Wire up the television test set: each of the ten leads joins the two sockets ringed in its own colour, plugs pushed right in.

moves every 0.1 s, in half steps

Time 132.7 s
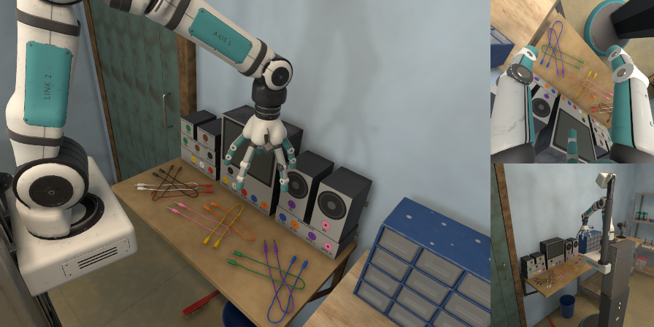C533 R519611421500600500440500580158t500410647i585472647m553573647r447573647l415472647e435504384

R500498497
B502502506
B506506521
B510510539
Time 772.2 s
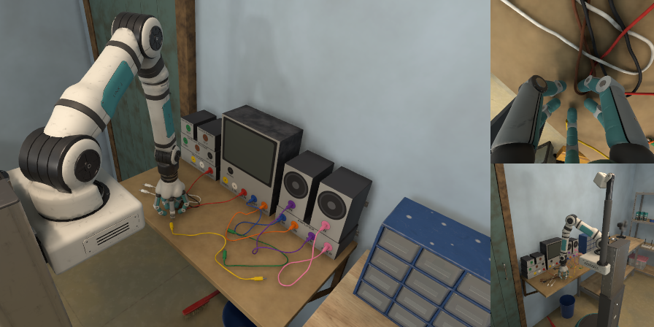C533 R445706481500600500577500437043t500471647i528491646m517524646r482524647l472491647e438544459

R500502494t500502499i498501499m499498499r502497499l503501499
R500500492t500506498i493503497m495493497r505493497l508503497
R500498489t500503500i498501500m499498500r502498500l502501500
R499496487t500503501i498501501m499498501r502498501l503501501
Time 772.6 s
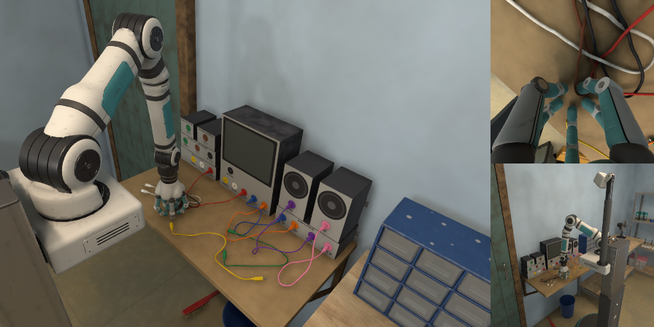C533 R445707480500600500577500437033t500476646i524492645m515520645r486520646l477493645e438544459

R500496489t500502501i499500502m499499502r501499502
R500496492t500504501i497501501m498497501r502497501l503501501
Rt500503500i495502500m497496500r502497500l504501500
Rt500502499i496501498m498497499r503496498l503501499
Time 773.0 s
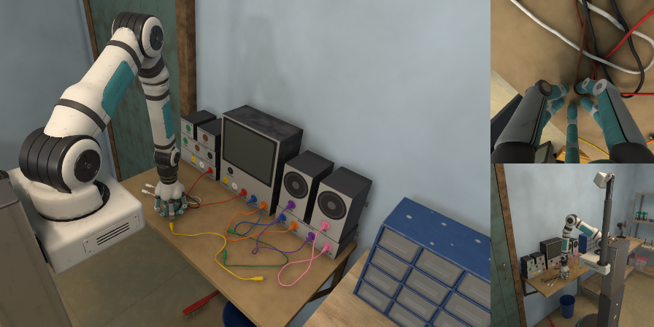C533 R445706479500600500577500437027t500479647i523493647m513517647r487517647l480493647e438544459

Rt500506497i490503496m495493496r506492496l509503496
Rt500503500i496501500m498498500r502497500l503501500
R500496497t500502501i497501501m498498501l502501501
Rt500498501i501500500m501502501r499501501l498499501
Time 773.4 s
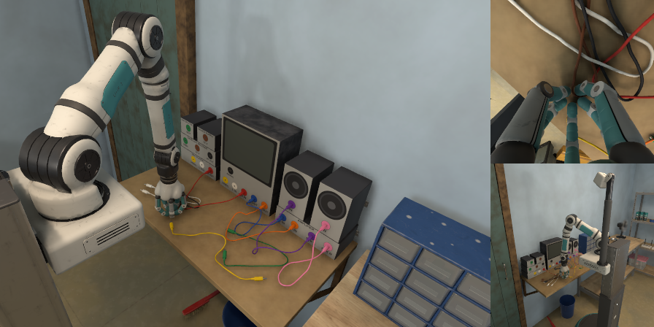C533 R445706479500600500577500437019t500483646i519494647m510514646r490514646l483495646e438544459

Rt500505498i492503496m496494497r504494497l507502497
Rt500501500i498501499m500499500r500500501l501500500
Rt500502499i496501499m498498499r502498499l503501499
Rt500504498i492503496m496494496r504495496l506502497
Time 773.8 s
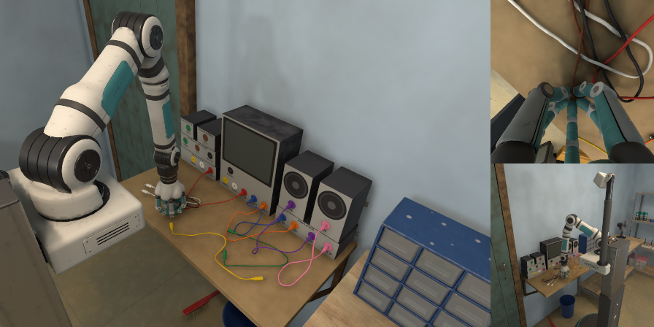C533 R445706479500600500577500437014t500485645i516495646m509513645r492511645l486495645e438544459

R500496497t500501501i499500501m500499501r500500501l500500501
Rt500499501i500501500m501500501r499501501l498500501
Rt500503499i494502497m497495498r503495498l504502498
Rt500510494i485505491m492488491r509488491l513504492
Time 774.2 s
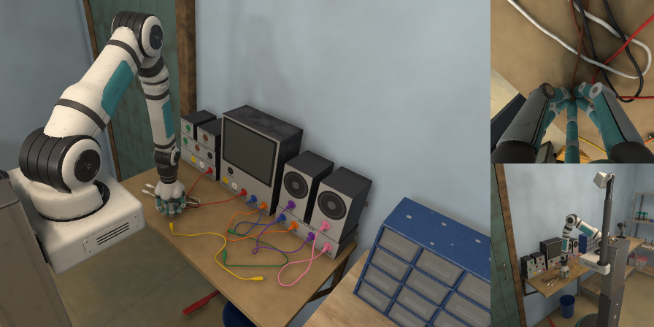C533 R445706479500600500577500437009t500487645i514495645m507511645r494509645l489496644e438543459

Rt500511494i483506490m490486490r510486490l515505491
hold
Rr507490493
hold
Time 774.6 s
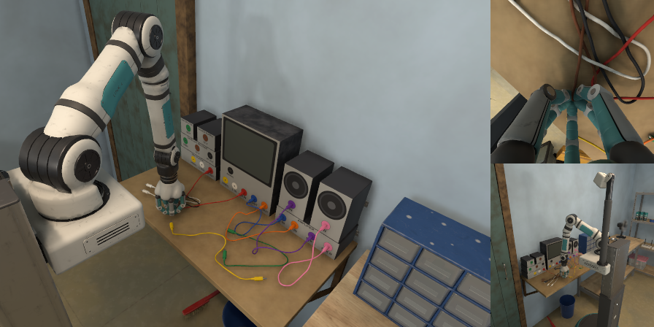C533 R445706479500600500577500437003t500490644i510496643m506509644r495507643l491497643e438543459

hold
Rr508490492
hold
hold
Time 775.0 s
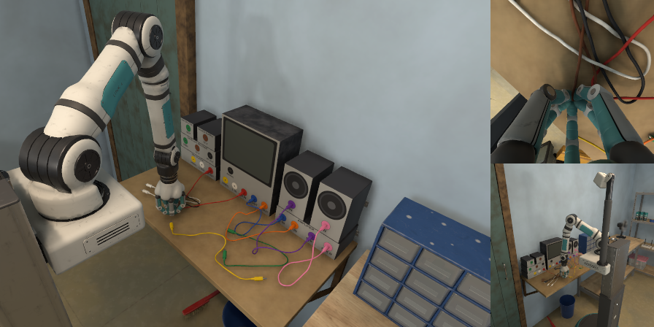C533 R445706479500600500577500437003t500490644i510496643m506509644r495507643l491497643e438543459

R500496494
R502494493
R503490489500498500500
R505486482500494500500
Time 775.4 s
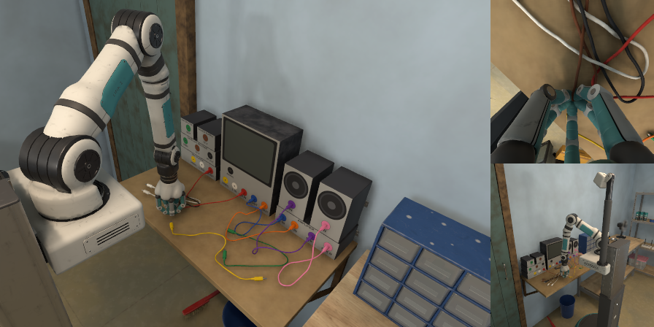C533 R445704478500600500578500437003t500490644i510496643m506508644r495507643l491497643e438542458

R508482476500490500500
R509480475500486500500
R508480473500484500500
R508482473501482501500
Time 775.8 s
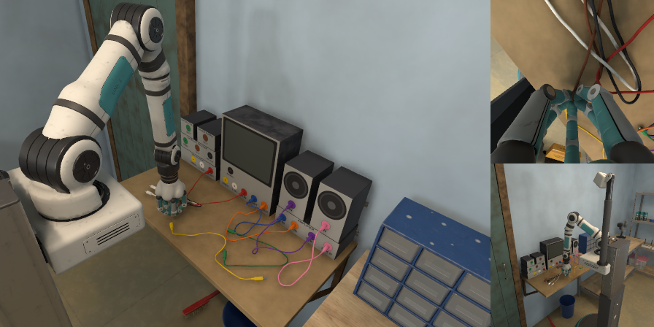C533 R447700473500600500584500446003t500490644i510496643m506508643r495507643l491497643e440538454

R508484470500482500500
R510486470500484500500
R510486470500488500500
R510488470500490500500
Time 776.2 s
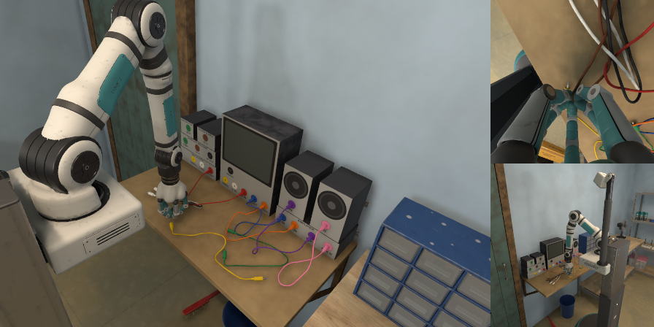C533 R449698467500600500590500456003t500490644i510496643m506508643r495507643l491497643e442535451

R509488475500492500500
R505490479
R503494486
R503496492
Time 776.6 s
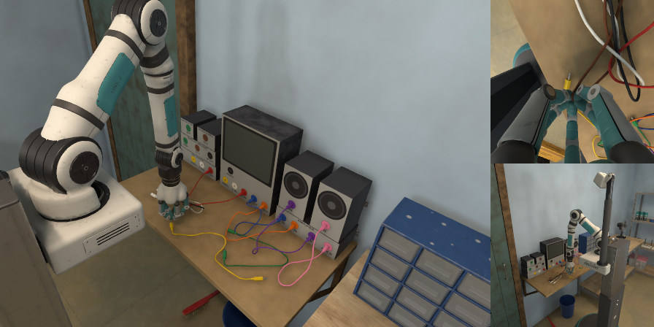C533 R450696464500600500591500459003t500490644i510496643m506508643r495507643l491497643e443533448

hold
hold
hold
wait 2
R500498494
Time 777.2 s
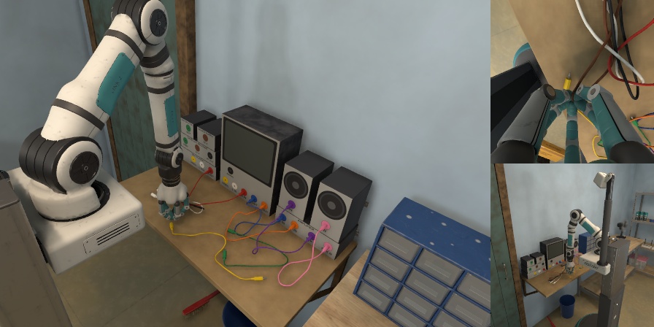C533 R450696463500600500591500459003t500490644i510496643m506508643r495507643l491497643e443533448

R502498490
R502496487
R503496486
R503496486
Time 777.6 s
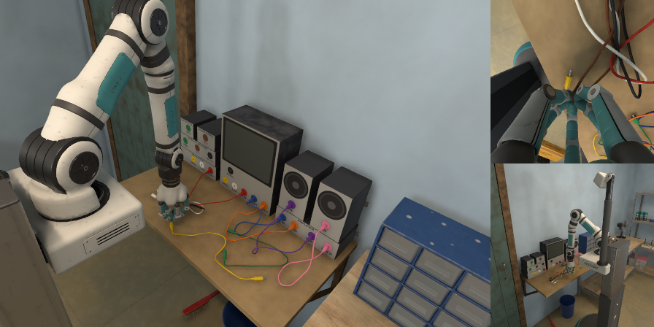C533 R451696462500600500591500459003t500490644i510496643m506508643r495507643l491497643e444533447

R503496486
R503496486
R503496486
R503496486
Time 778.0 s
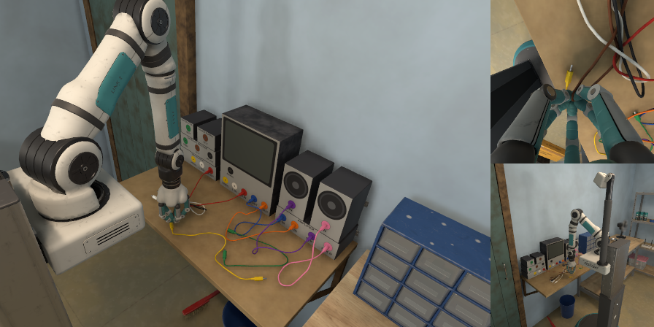C533 R452695459500600500591500458003t500490644i510496643m506508643r495507643l491497643e445532446

R503496486
R503496486
R503496486
R503496486
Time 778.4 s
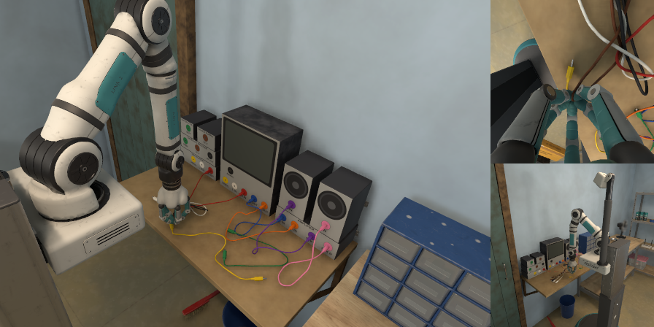C533 R452695457500600500591500458003t500490644i510496643m506508643r495507643l491497643e446531445

R503496486
R503496486
R503496486
R503496486
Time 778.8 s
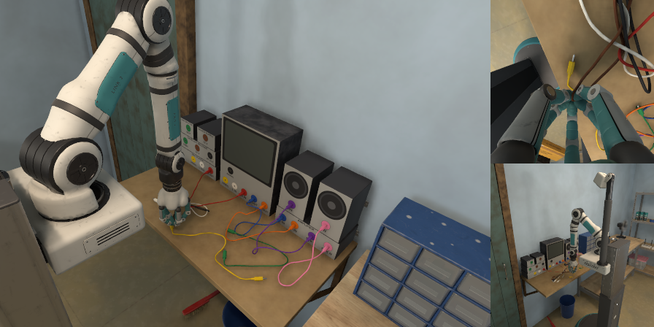C533 R453695455500600500591500459003t500490644i510496643m506508644r495507643l491497643e447531444

R503496486
R503496486
R503496486
R503496486
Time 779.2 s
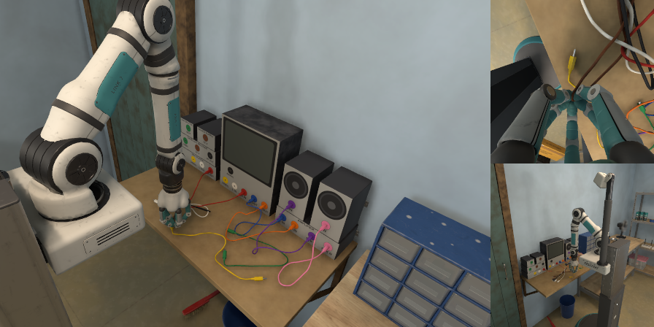C533 R454694452500600500591500459003t500490644i510496643m506508643r495507643l491497643e448530443

R503496486
R503496486
R503494486
R503494486
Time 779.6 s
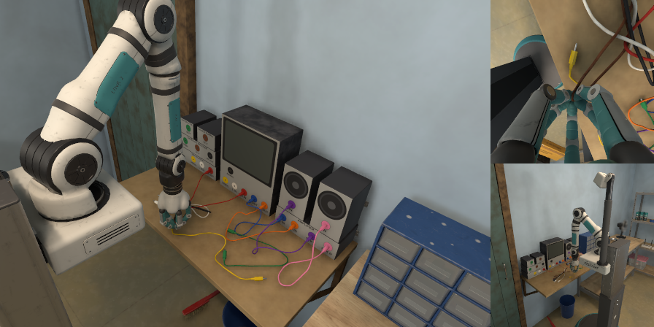C533 R455694450500600500591500459003t500490644i510496643m506508643r495507643l491497643e449529441

R504496487
R504496487
R503496486
R503496486
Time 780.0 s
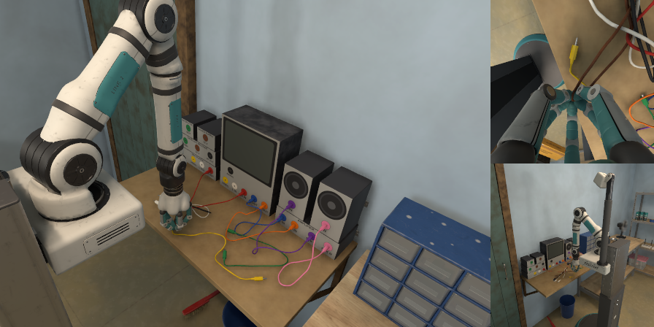C533 R455693447500600500591500459003t500490644i510496643m506508643r495507643l491497643e451529440

R504496487
R504496487
R503496486
R503496486
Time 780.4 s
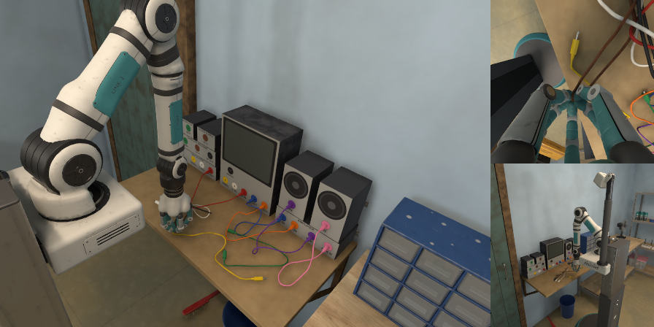C533 R456693445500600500591500458003t500490644i510496643m506508643r495507643l491497643e452528438

hold
hold
hold
hold
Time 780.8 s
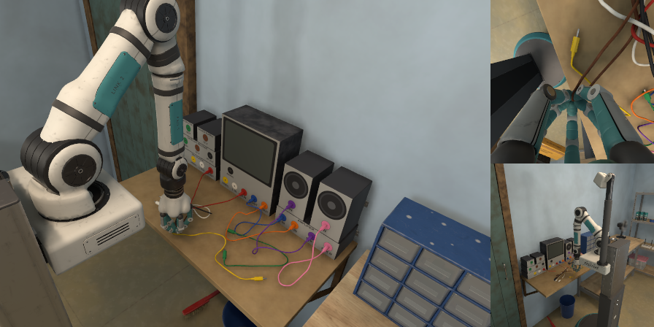C533 R457692445500600500591500458003t500490644i510496643m506508643r495507643l491497643e452528438

R500498494
R502496490
R503494486
R502494484
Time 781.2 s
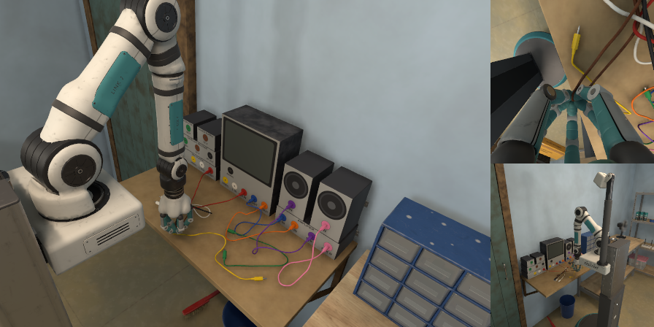C533 R457692443500600500591500459003t500490644i510496643m506508643r495507643l491497643e452528437

R502494484
R502496487
R502496487
R503494486
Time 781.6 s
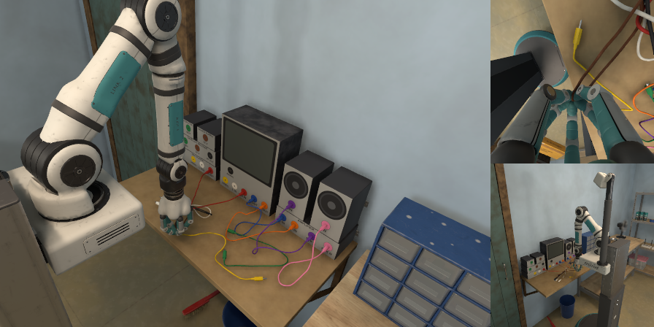C533 R457691441500600500591500459003t500490644i510496643m506508643r495507643l491497643e453527436

R503494486
R502494484
R502494487
R502496487
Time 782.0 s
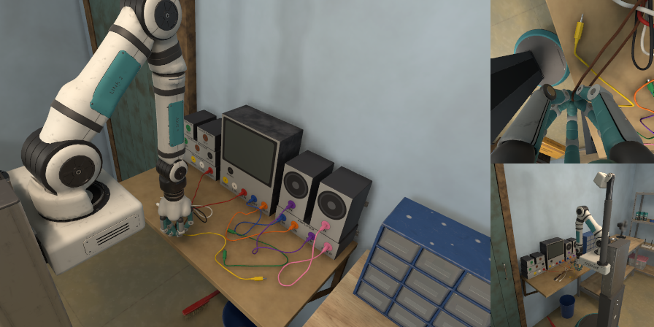C533 R458690438500600500591500459003t500490644i510496643m506508643r495507643l491497643e454526434

R502496487
R503494486
R503494486
R503496486
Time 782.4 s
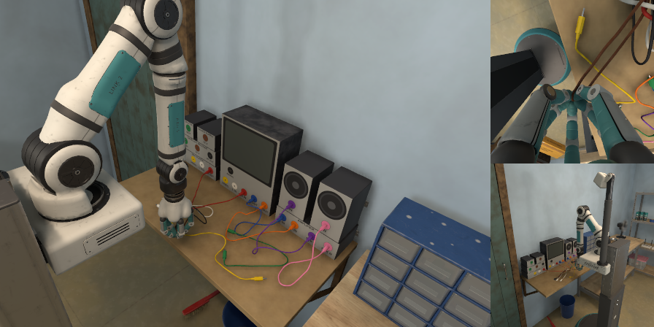C533 R459689436500600500591500458003t500490644i510496643m506508643r495507643l491497643e455525432

R503496489
hold
hold
hold
hold
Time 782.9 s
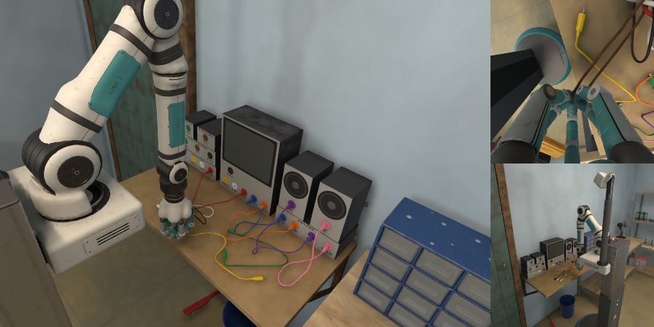C533 R459689435500600500591500459003t500490644i510496643m506508643r495507643l491497643e455525431

R503498494
R506496492
R509496492
R510498490
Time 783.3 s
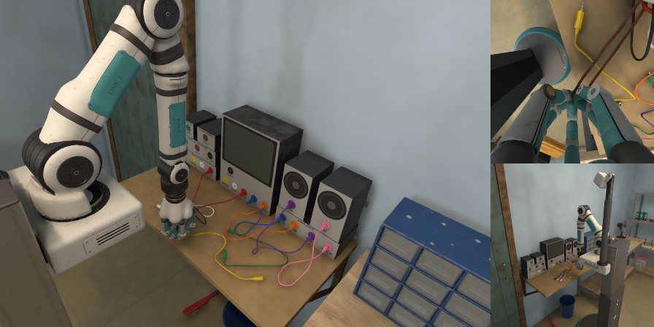C533 R460689435500600500591500458003t500490644i510496643m506508643r495507643l491497643e456525430

R510498490
R509498492
R509496492
R510496490
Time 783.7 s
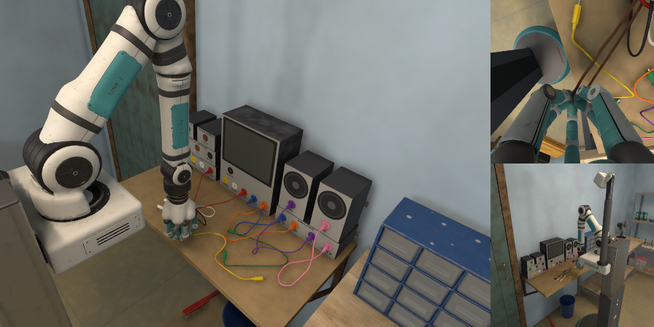C533 R462689433500600500591500459003t500490644i510496643m506508643r495507643l491497643e457524428

R510498490
R509498492
R509496492
R510496490
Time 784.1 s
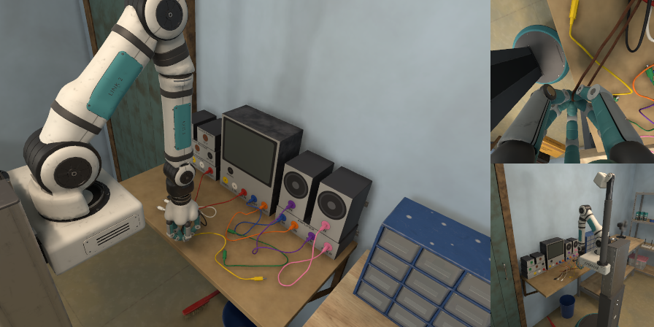C533 R465688432500600500591500459003t500490644i510496643m506508643r495507643l491497643e458524426

R509498489
R507498490
R509496492
R510496490
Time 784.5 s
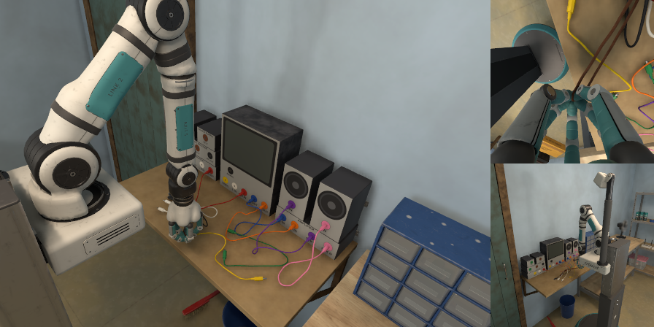C533 R467688431500600500591500459003t500490644i510496643m506508643r495507643l491497643e459524425

R509498489
R507498490
R507496490
R509496489
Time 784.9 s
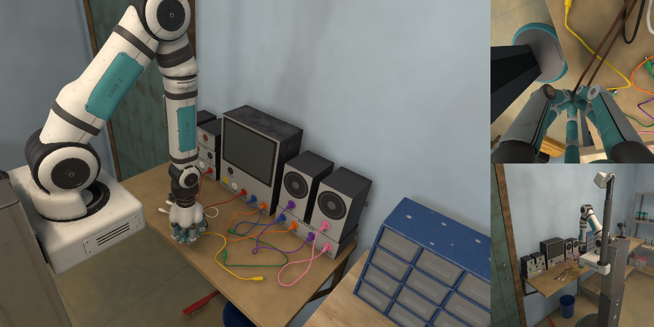C533 R468688429500600500591500459003t500490644i510496643m506508643r495507643l491497643e460524423

R509496489
R509496492
R509496492
R509496489
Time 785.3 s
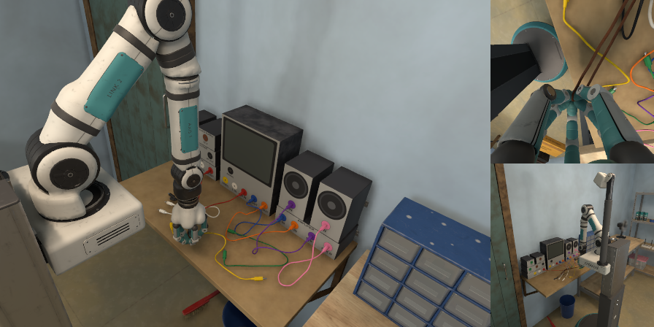C533 R470687428500600500591500459003t500490644i510496643m506508643r495507643l491497643e461523421

R509496489
R509496489
R509496489
R507496487
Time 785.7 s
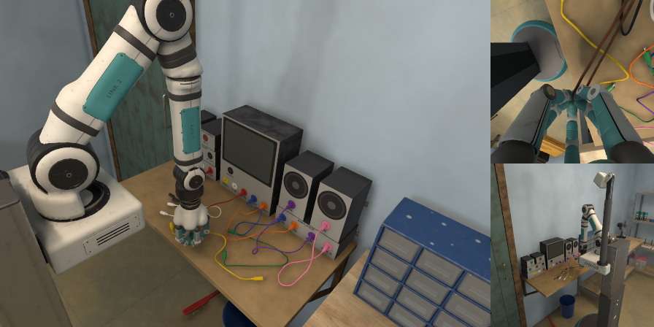C533 R472687426500600500591500458003t500490644i510496643m506508643r495507643l491497643e462523419

R507496487
R507496487
R507496487
R506496489
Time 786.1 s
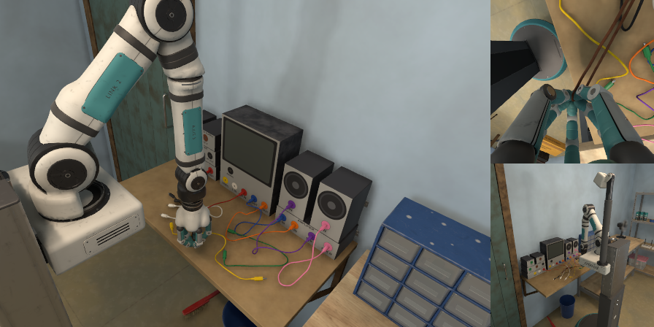C533 R474686424500600500591500458003t500490644i510496643m506508644r495507643l491496643e463522417

R506496489
R507496487
R507498487
R504498490
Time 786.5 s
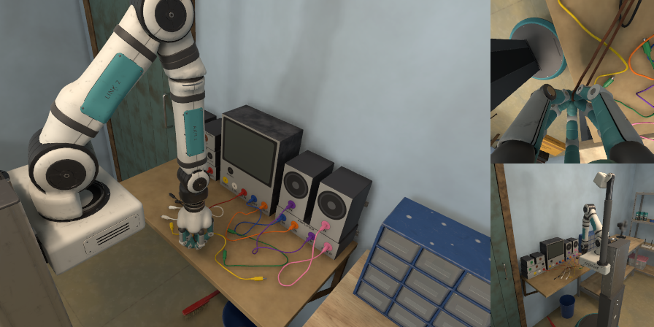C533 R476686423500600500591500458003t500490644i510496643m506508644r495507643l491496643e464522416

hold
hold
R499498496
hold
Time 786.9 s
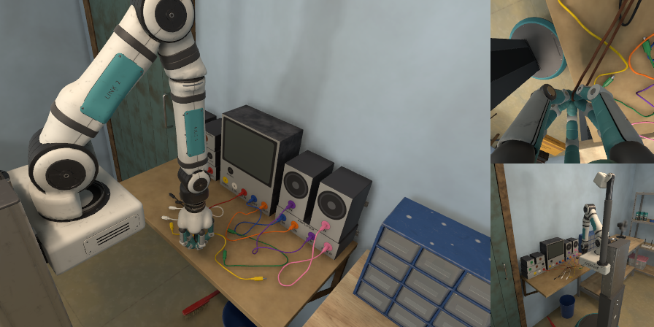C533 R476686423500600500591500459003t500490644i510496643m506508644r495507643l491496643e464522415

hold
R500498492
R504496487
R505496485
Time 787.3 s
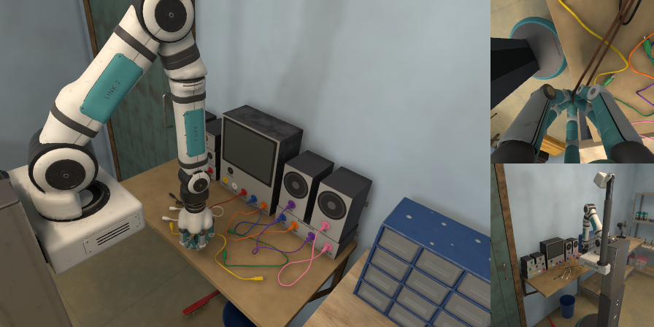C533 R476686422500600500591500459003t500490644i510496643m506508644r495507643l491496643e464522415

R505496485
R503496486
R503496486
R505496485
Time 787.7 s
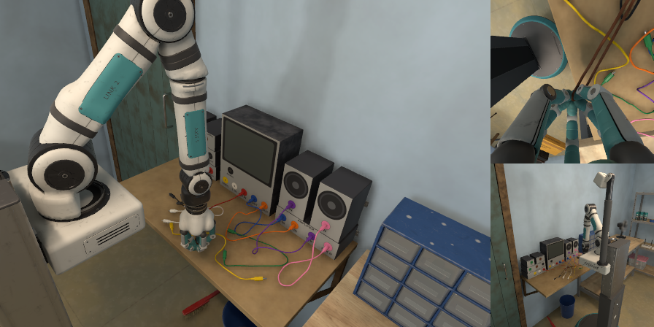C533 R477685420500600500591500459003t500490644i511495644m506508644r495507643l491496643e464522413

R505494485
R505494485
R505496485
R505496485
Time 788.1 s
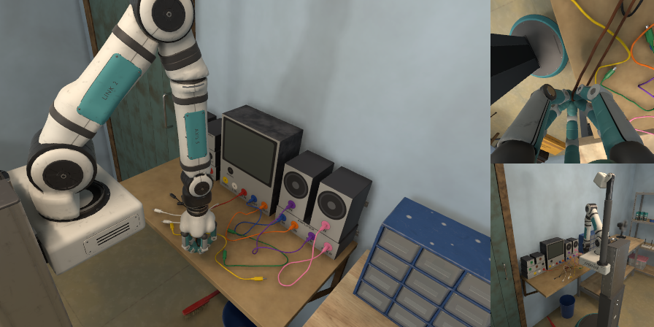C533 R478684417500600500591500459003t500490644i510495643m506508644r495507643l491496643e465521411

R506496486
R504496487
R503496489
R503496489
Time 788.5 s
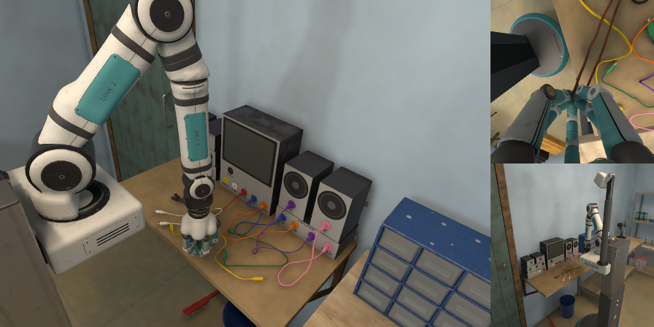C533 R480684415500600500591500458003t500490644i510496643m506508644r495507643l491496643e465521409

R503496489
R503496489
R504496487
R504496487
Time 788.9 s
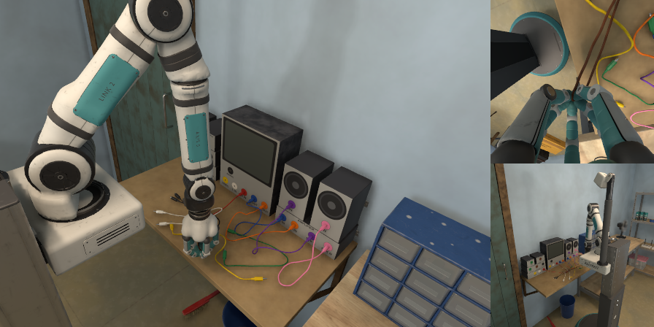C533 R480683413500600500591500458003t500490644i510496643m506508644r495507643l491496643e465520407

R503496489
R503496489
R503496492
hold
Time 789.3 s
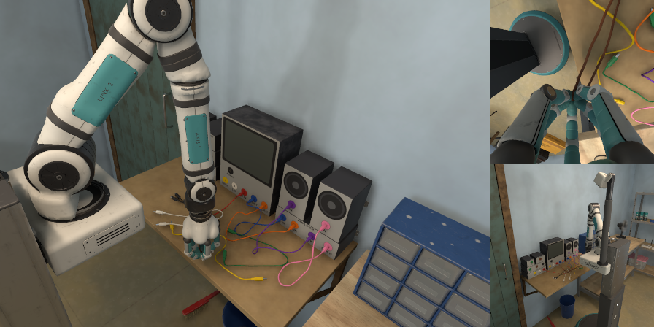C533 R481683411500600500591500458003t500490644i510496643m506508644r495507643l491496643e465520405

hold
hold
hold
R499500499
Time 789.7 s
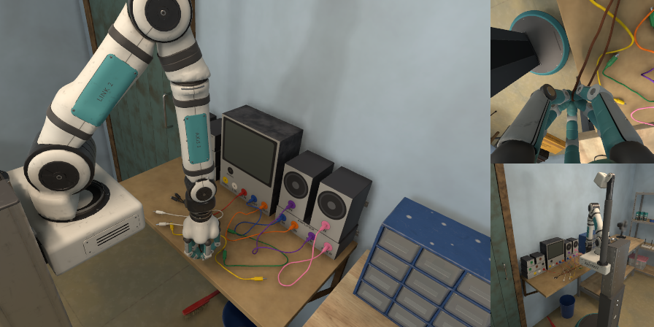C533 R481683411500600500591500458003t500490644i510496643m506508644r495507643l491496643e465520405

hold
hold
R503498497
R507498493
